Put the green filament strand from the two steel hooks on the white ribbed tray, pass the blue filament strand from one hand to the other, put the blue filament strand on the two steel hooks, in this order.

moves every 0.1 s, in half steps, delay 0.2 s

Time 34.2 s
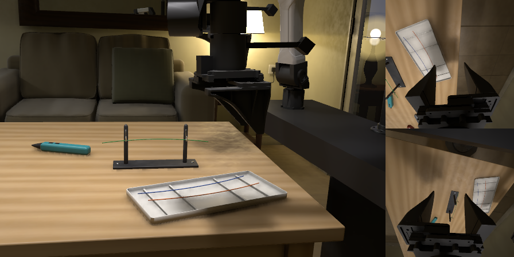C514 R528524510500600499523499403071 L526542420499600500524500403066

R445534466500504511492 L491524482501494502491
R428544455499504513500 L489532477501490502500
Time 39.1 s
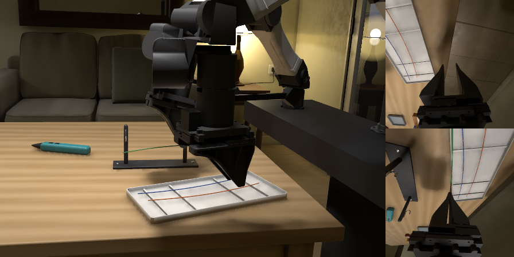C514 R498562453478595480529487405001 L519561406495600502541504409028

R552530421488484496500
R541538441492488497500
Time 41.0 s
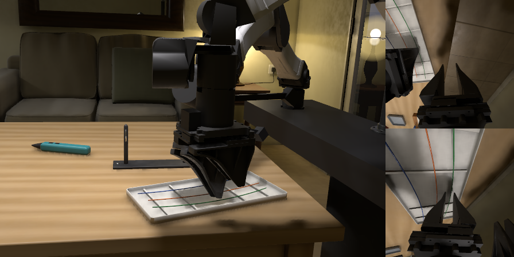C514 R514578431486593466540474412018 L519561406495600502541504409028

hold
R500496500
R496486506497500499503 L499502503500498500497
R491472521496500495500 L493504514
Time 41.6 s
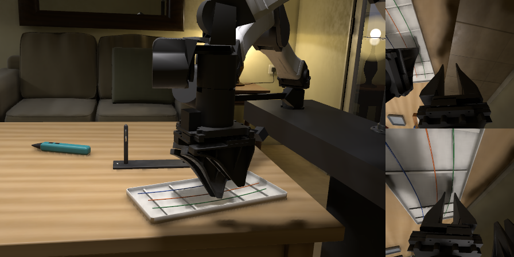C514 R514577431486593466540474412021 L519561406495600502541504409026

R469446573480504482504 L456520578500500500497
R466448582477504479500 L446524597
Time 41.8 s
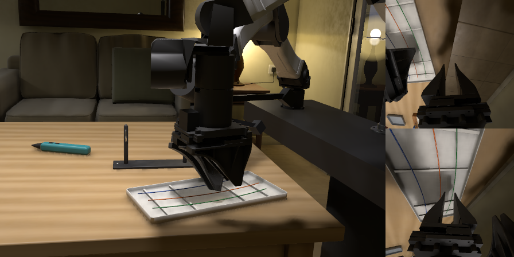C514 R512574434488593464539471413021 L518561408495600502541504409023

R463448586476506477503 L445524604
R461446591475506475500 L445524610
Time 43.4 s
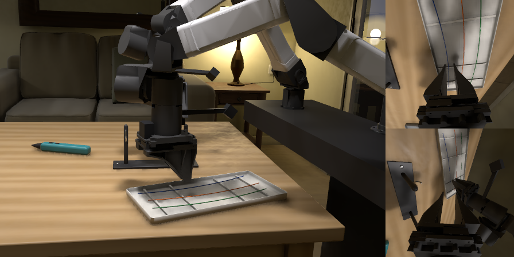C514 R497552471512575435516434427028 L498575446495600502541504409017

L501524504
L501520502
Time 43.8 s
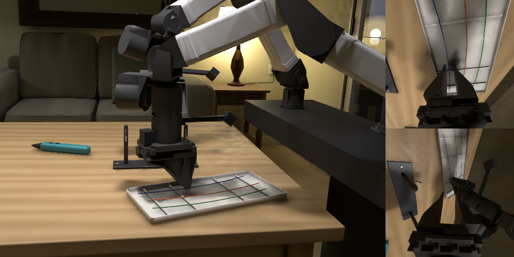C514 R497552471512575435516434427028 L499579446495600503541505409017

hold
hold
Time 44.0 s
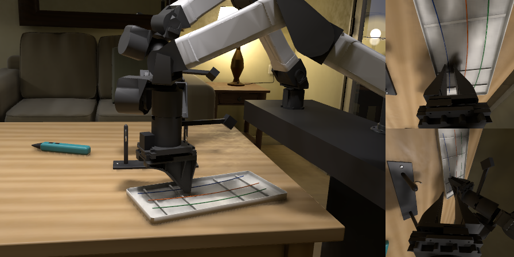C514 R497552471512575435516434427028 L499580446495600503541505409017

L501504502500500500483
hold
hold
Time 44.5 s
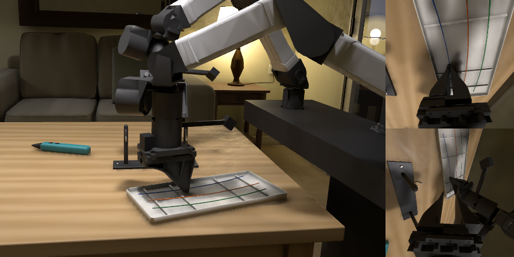C514 R497552471512575435516434427028 L499581446495600503541505409001

hold
L500496500
L498488501
L496474506505502502500
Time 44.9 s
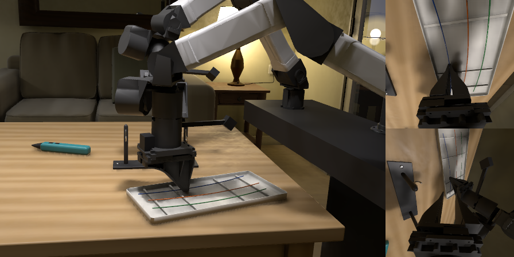C514 R497552471512575435516434427028 L499581446495600503541505409001

L491464510510504504500
L487456520520508507500
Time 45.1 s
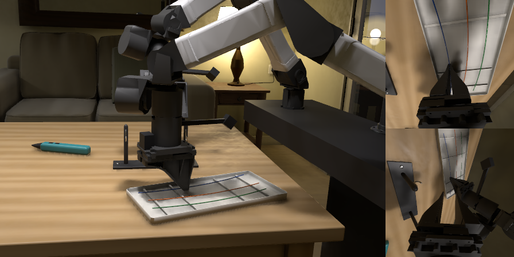C514 R497552471512575435516434427028 L498579446495600503541505409001

L481456529528512510500
L477458535535514512500
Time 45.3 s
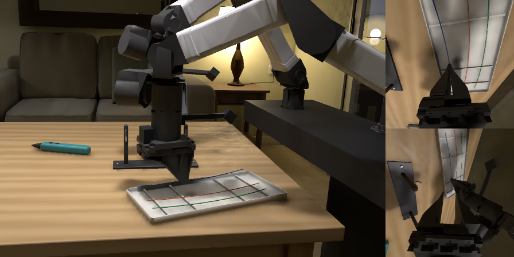C514 R497552471512575435516434427028 L497576447493599507539509409001

L475462536538516515500
L474462538538516515500
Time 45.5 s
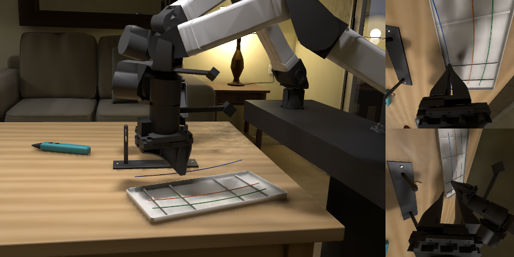C514 R497552471512575435516434427028 L496573449491599515537517408001

L474462538538516515500
L474460538538516515500
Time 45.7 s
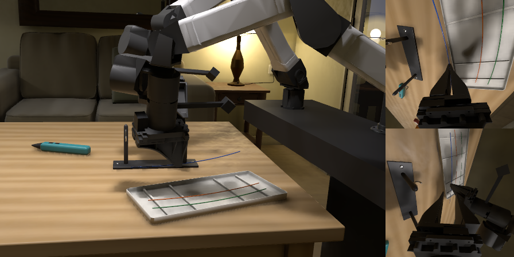C514 R497552471512575435516434427028 L493569454487595530530532410001

L475460536538516515500
L477462535536514516500
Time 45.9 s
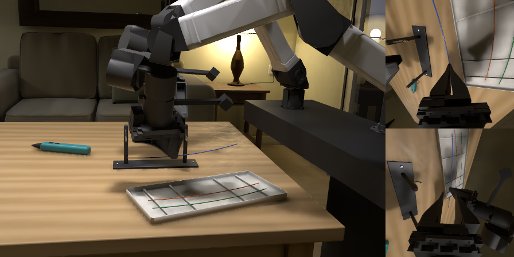C514 R497552471512575435516434427028 L491565457485590542524544414001

L481466533533514513500
L485474527525512509500
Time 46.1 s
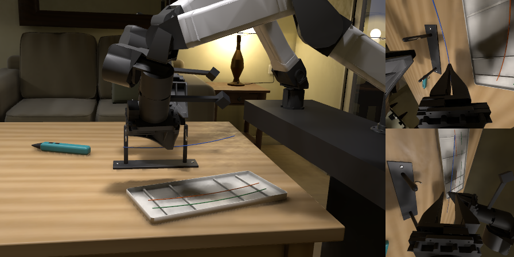C514 R497552471512575435516434427028 L489562460483585551518553417001

L488482518518508508500
L493490509510504504500
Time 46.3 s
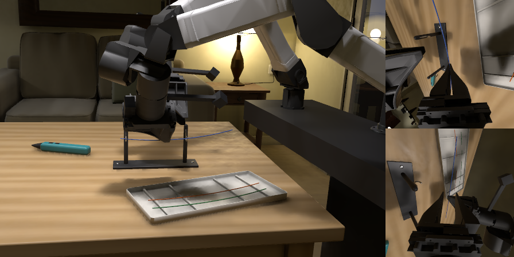C514 R497552471512575435516434427028 L487558464482576562511564424001

hold
hold
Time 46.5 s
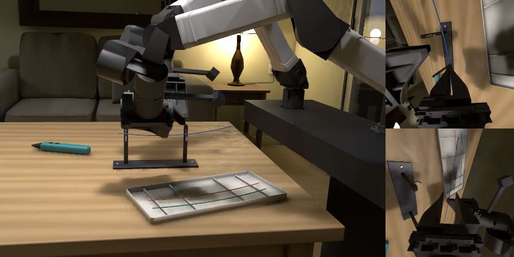C514 R497552471512575435516434427028 L486557465482573566509568427001

hold
R503502497499500498495
R507510491500498496500
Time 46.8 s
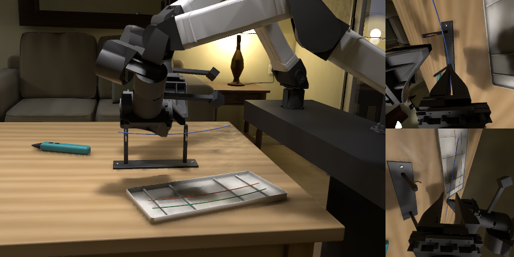C514 R497552471512575435516434427028 L486556465482572567508569428001

R508520482501498493500
R509528475501498493500
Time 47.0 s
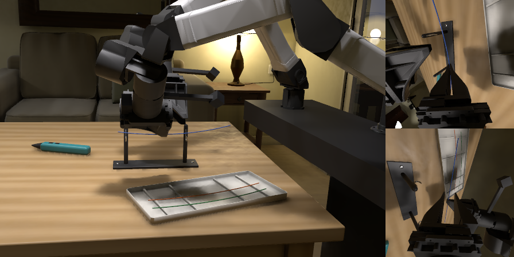C514 R497552470512575435516434427023 L486556465482572567508569428001

R511528474501500493500
R510526477500500494500
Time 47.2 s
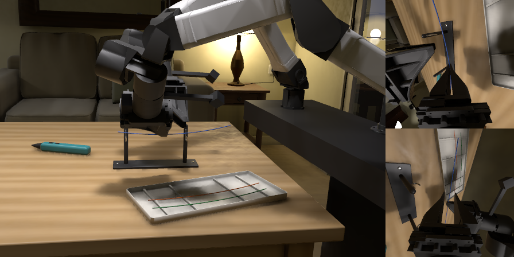C514 R498554468514575435515434427023 L486556465482572567508569428001

R508520482
R506512487
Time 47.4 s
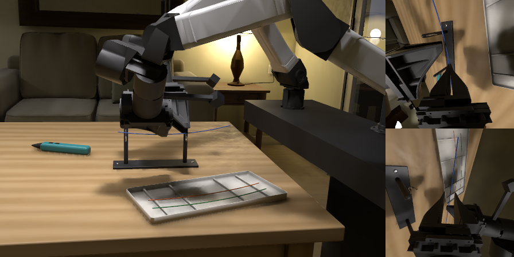C514 R498556467516575436514434426023 L486556465482572567508569428001

R501506493
hold
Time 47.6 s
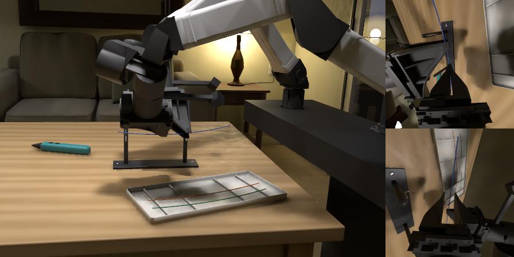C514 R499558465517575436513434426023 L486556465482572567508569428001

hold
R501500497500500500477
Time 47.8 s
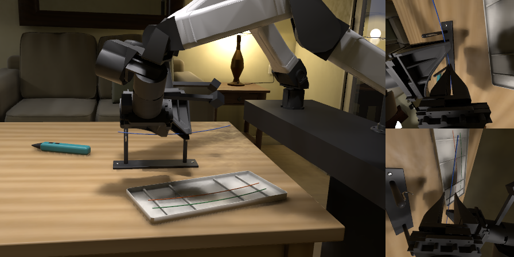C514 R499559464517575435513433427023 L486556465482572567508569428001

hold
hold
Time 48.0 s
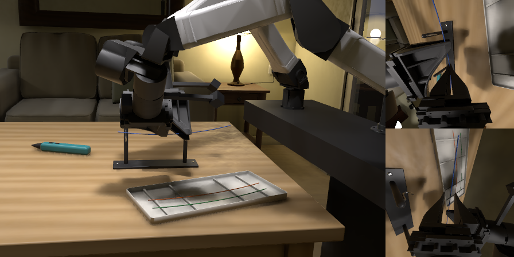C514 R499559464517575436513433426023 L486556465482572567508569428001

hold
hold
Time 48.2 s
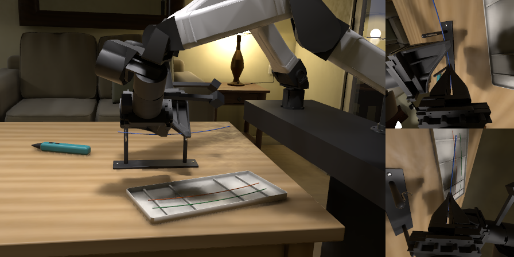C514 R500559464517574435513433427001 L486556465482572567508569428001

hold
L500502500500500500519
hold
L500502500
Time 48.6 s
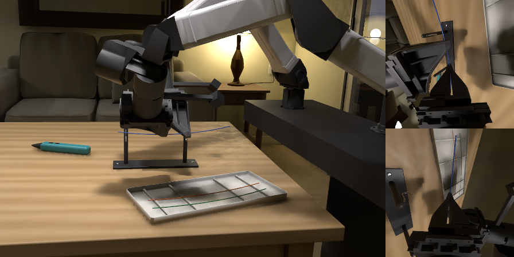C514 R500559464517574435513433427001 L486556465482572567508569428001

hold
L500498496
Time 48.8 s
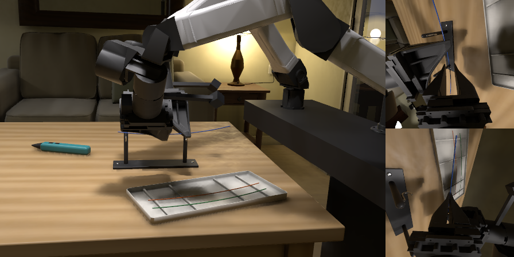C514 R500559464517574435513433427001 L486556465482572567508569428020

L502490488
R497502503504502500500 L508478471
R494502507509502501500 L515462445
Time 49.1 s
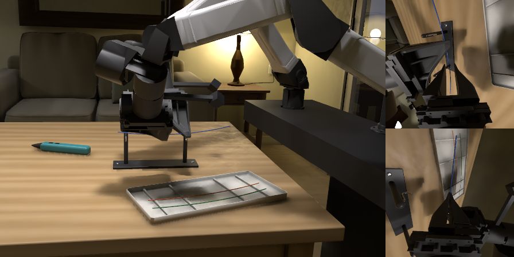C514 R500559464517574435513433427001 L486556465482572567508569428020

R489502515517502504500 L521452423
R482504525526502507500 L524448409
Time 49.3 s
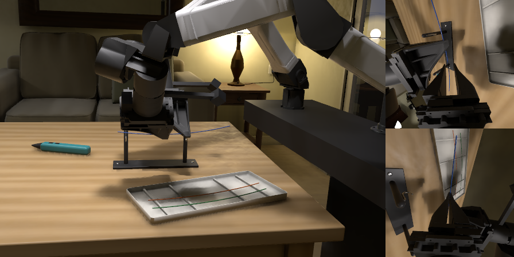C514 R499559464516575436513434426001 L487554462482572567508569428020

R476506531536504509500 L522454414
R473506535541504512500 L516466433
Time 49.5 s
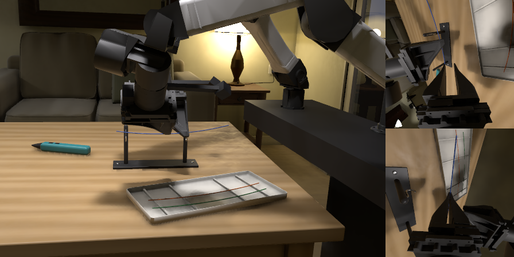C514 R498559466515579441513439422001 L489549454482572567508569428020

R472506537544504513500 L509480458
R470504538544504513500 L503488481500500500500
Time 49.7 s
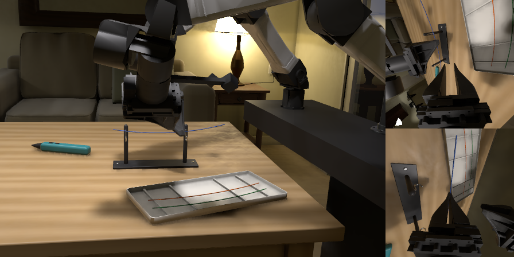C514 R496559468513584448514446417001 L490546448482572567508569428020

R471504540541504512500
R472504539541504512500
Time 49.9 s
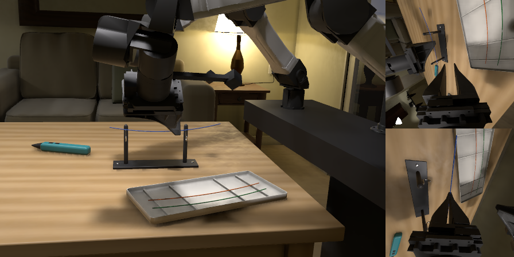C514 R494560471508591460514459410001 L491544443482572567508569428020

R477504533536504509500
R482502525526504507500
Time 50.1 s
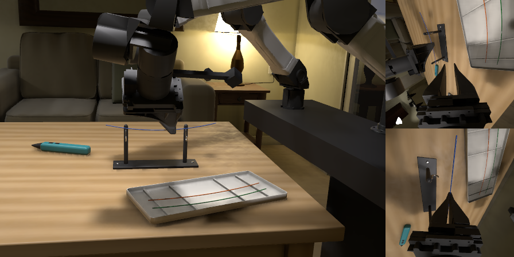C514 R491560475504596472515472405001 L491544442482572567508569428020

R489500515517502504500
L502500499
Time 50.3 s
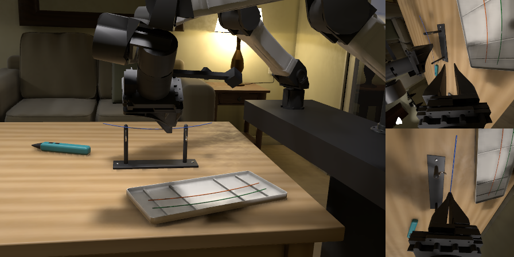C514 R488560478501599484514484402001 L491544443482572567508569428020

hold
hold
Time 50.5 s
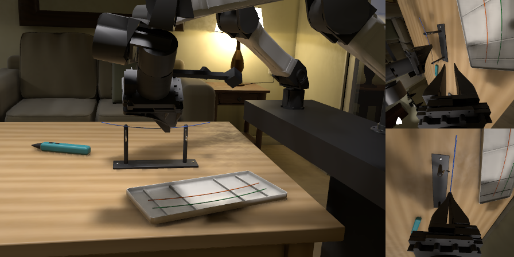C514 R487560479499600490514490401001 L491544442482572567508569428020

hold
R500508504
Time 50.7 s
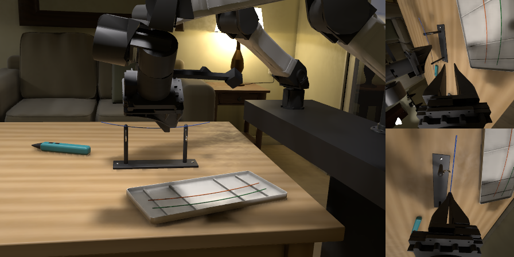C514 R487560480499600491514492401001 L491544442482572567508569428020

R499514509
R499524509502500499500
R497528510502500499500
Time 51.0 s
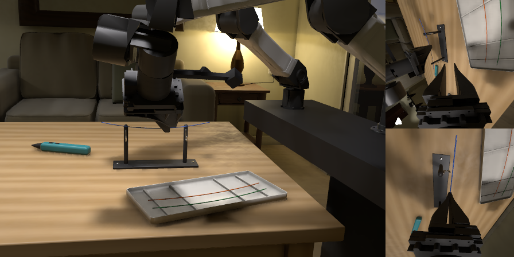C514 R487561480499600491514492401001 L491544442482572567508569428020

R497530508
R500530504
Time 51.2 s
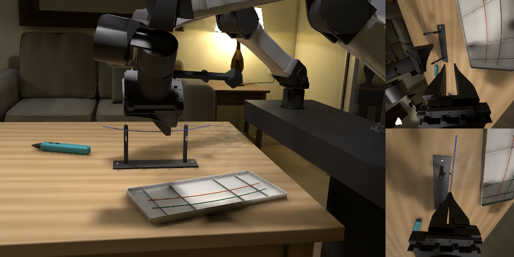C514 R487563481499600492513492401001 L491544442482572567508569428020

R499524503
R498518501500500500525
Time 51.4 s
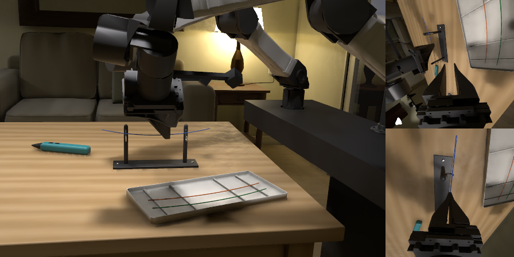C514 R487566482500600492513492401001 L491544442482572567508569428020

hold
hold
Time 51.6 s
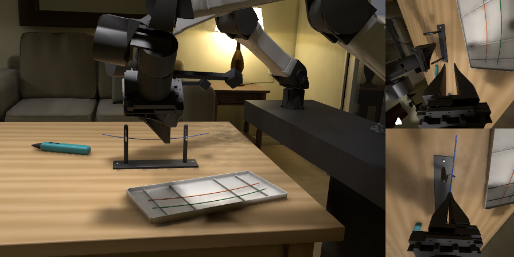C514 R487568482500600492513492401001 L491544442482572567508569428020

hold
hold
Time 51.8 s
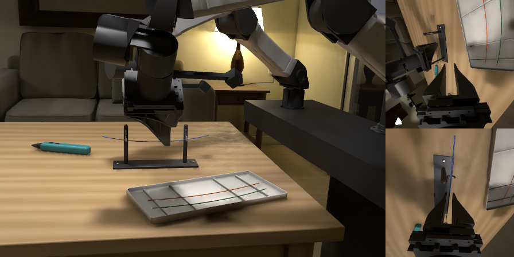C514 R487569482500600492513492401024 L491544442482572567508569428020

hold
R499494503
R499482503
R500462504
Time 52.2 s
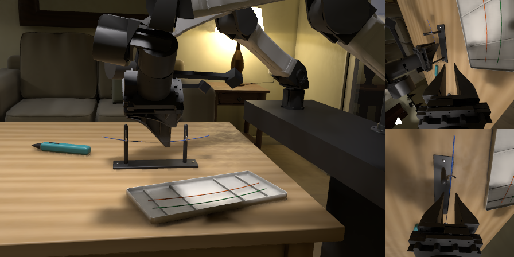C514 R487569482500600492513492401026 L491544442482572567508569428020

R503442507
R509422516
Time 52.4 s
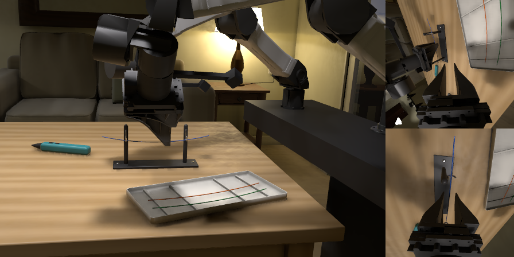C514 R487568482500600492513492401026 L491544442482572567508569428020

R516410524
R520406529
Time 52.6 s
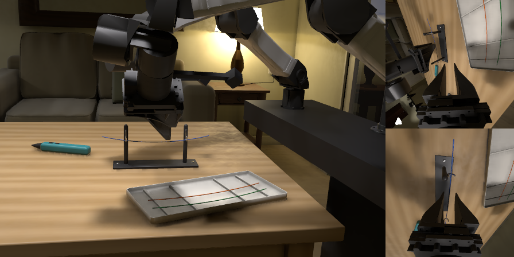C514 R487563482500600492513492401026 L491544442482572567508569428020

R523412530
R519432525
